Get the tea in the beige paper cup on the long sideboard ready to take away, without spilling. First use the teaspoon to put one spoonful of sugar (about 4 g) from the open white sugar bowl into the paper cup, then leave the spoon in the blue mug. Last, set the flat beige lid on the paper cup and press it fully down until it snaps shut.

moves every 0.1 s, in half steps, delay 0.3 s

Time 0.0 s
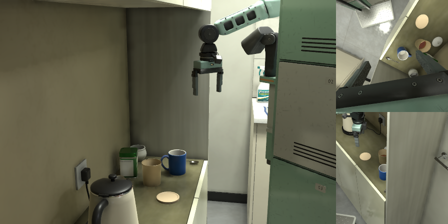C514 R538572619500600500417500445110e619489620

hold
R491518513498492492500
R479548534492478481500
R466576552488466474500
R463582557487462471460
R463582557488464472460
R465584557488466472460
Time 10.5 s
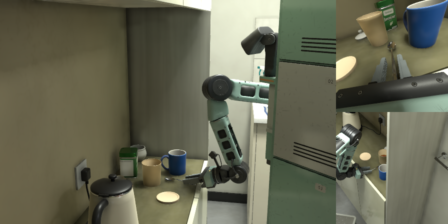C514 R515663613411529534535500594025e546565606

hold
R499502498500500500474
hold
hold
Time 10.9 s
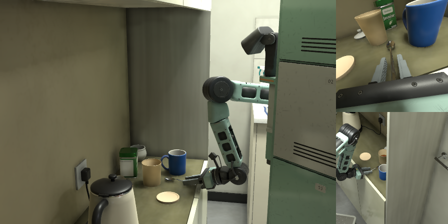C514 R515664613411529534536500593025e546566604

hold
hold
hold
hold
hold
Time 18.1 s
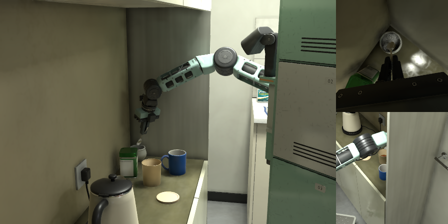C514 R469630672479594525578501563006e562545656

R499546498495502497500
R499564498493502496500
R496558499494502495500
R496552501
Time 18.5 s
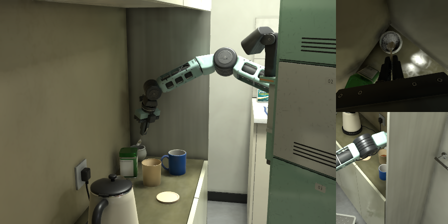C514 R469636672480595524578501563006e560547657

R495542504500502500500
R495530506507504510500
R497520505515508521500
R497514505520508525500
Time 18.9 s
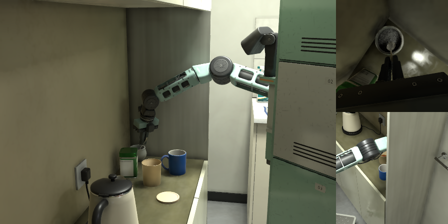C514 R468645672482596522579501562006e557556657

R498508507521510527500
R497506505519508528500e494468458
R501502502519508528500
R503498497523504527500
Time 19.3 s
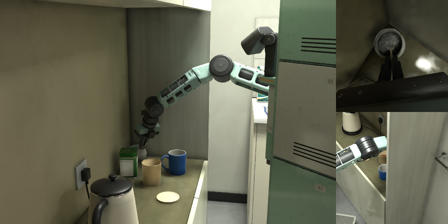C514 R467649674468588535582507557006e557551653

R506496492526504525500
R509494489527502521500e482490412
R509494489527502521500e486498427
R512492486527500521500
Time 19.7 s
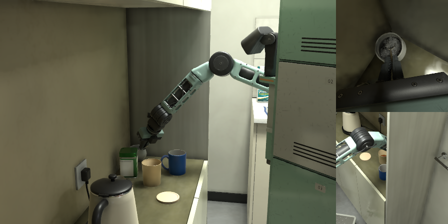C514 R467649674456576547581512557006e554545639

R511488482528500523500
R511478482528500523500
R510468484528500523500
R511460486528500523500
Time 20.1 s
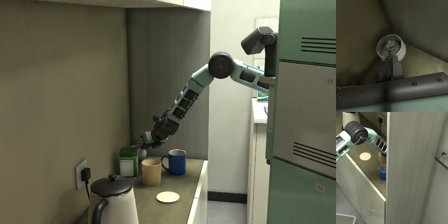C514 R469648671445558561579513559006e552545627

R509454489528500523500
R509454489528502523500
R507458489527502521500
R508466479519502513500
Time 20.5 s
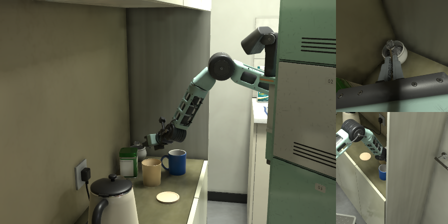C514 R471641669439540568578514562006e551545621

R509472468511502507500
R513476452
R517484438503504503500
R520488429502504501500
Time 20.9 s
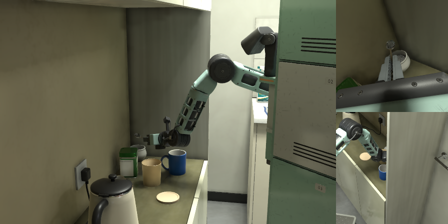C514 R472634665436524573577514562006e551546615

R523492422502504499500
R523494416499504498500
R522496414498506499500
R524496411498506499500
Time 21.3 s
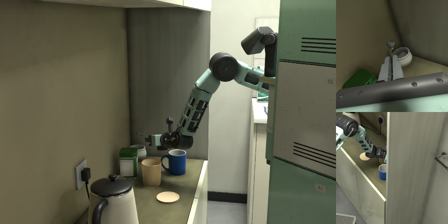C514 R476632650438523575578513561006e553543607

R522496414498506499500
R524496413498506499500
R523496416498506499500
R523494416498504499500
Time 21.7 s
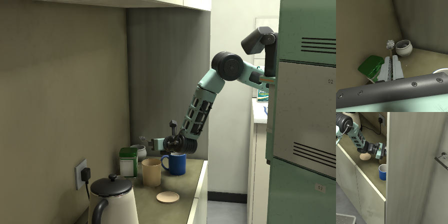C514 R480631635441524577580513558006e555542598

R521494416495504497500e510498470
R523496418495504497500
R523498422495506497500
R520502427494504495500
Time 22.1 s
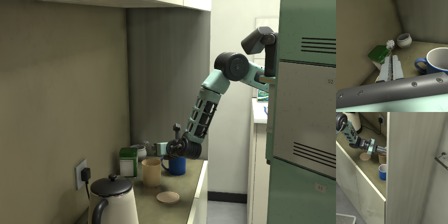C514 R485631617444528578583514555006e557541590

R516508437492504494500
R515516445489504493500
R511518455488504493500
R508512472
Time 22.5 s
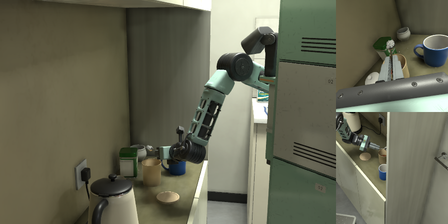C514 R488631605447532578584513552006e559542585

R503504489496500499500
hold
hold
hold
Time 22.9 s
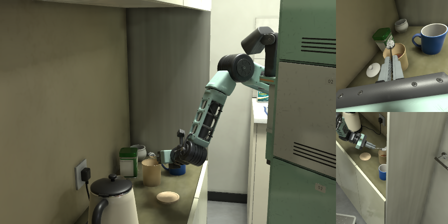C514 R489634599449538577586514550006e559543584

R502498499483500491500
R502496499465500479500
R499490502455500474500
R497490505454500472500
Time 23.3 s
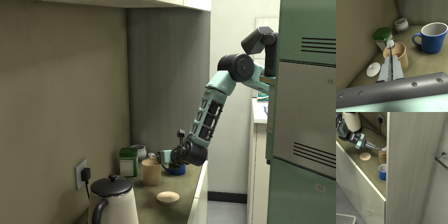C514 R489634599450541576586514550006e559541585

R496488507452500473500
R495484510452500473500
R493482512453500475500e506474603
R493480517453500475500
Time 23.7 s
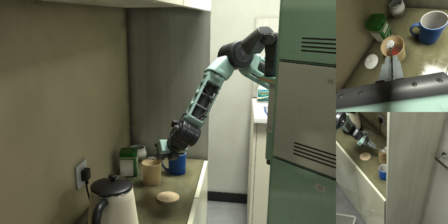C514 R489633600460571559588512545006e561530600

R490480522453500475500
R488478522454500472500
R486480523455500474500
R486480523457500475500
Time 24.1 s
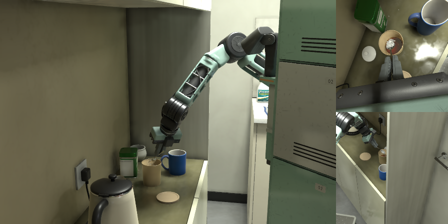C514 R487629603476593529591510541006e562527620

R491484519468500483500
R495488512482498489500
R499494502493498496500
hold
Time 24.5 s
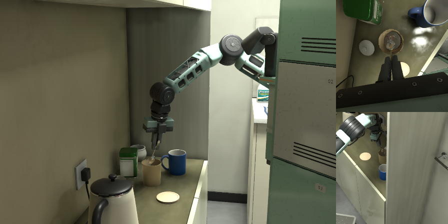C514 R484625607491599504592507539006e561532637

hold
hold
hold
hold
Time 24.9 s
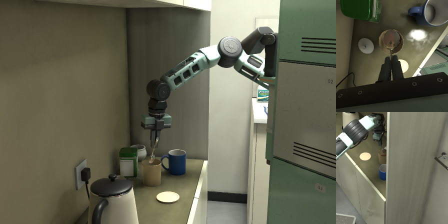C514 R484625608491600502592507539006e561533639

R503498497
hold
hold
hold
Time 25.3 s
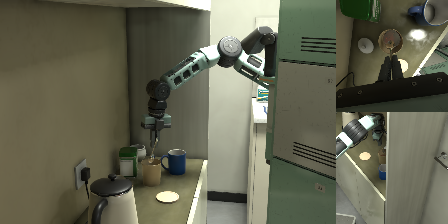C514 R484625608491600502592507539006e561533639

R511466509500506500500
R524438524499512498500
R546442549498524499500
R565474570495532497500
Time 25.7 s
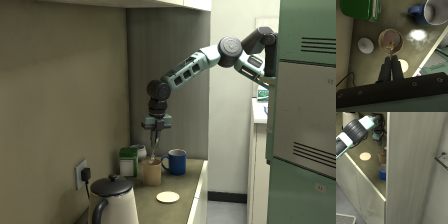C514 R485624608492600502592507538006e562532639

R576494586493538498500
R578498587493540498500
R578506585495540497500
R572512579495536497500
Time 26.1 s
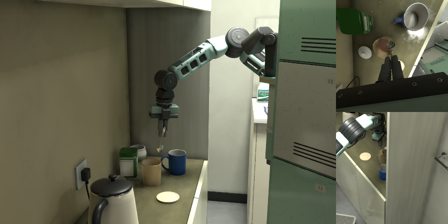C514 R495616620493600501598507520006e572521646

R547510553498522499500
R521504521
R504500499500500500500
R501498496500500500500
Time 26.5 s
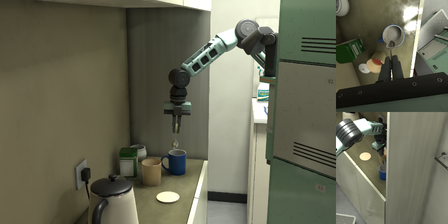C514 R509618635494600499600506496006e583515653

R499498498
hold
R500504500
R502534499
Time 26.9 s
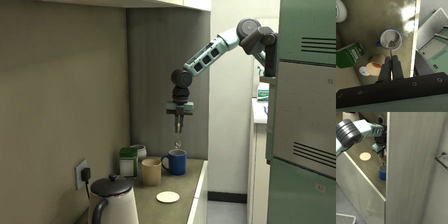C514 R509618635494600499600506496006e583515653

R501566502e473532514
R501588504
R502588506
R501576504
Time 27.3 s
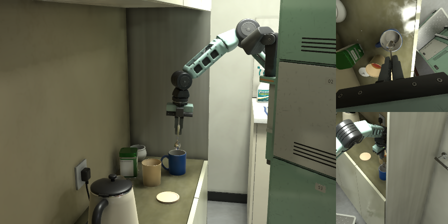C514 R509624636494600499600506496006e581517654

R501560504
R499542504
R501532504500500500512
R501516502
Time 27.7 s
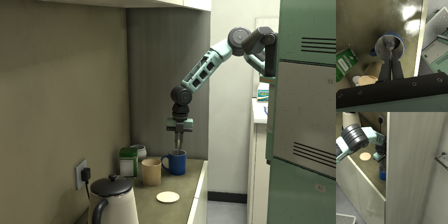C514 R509641637494600499600506496006e574525656

hold
hold
hold
hold
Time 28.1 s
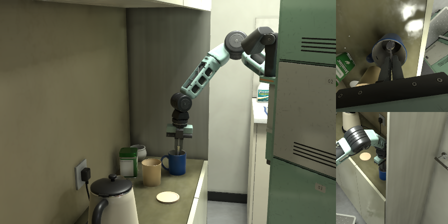C514 R509644638494600499600506496017e572528656

hold
hold
hold
hold
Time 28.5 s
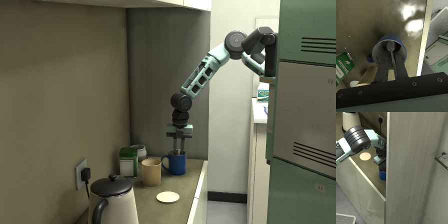C514 R509644638494600499600506496018e572527656

hold
R500498500
hold
hold
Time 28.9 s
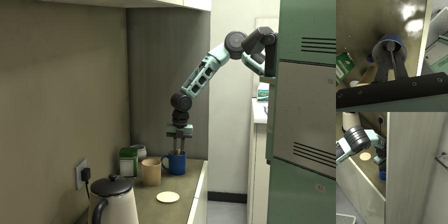C514 R509644638494600499600506496018e572527656

hold
R501472498
R501444498
R503426497
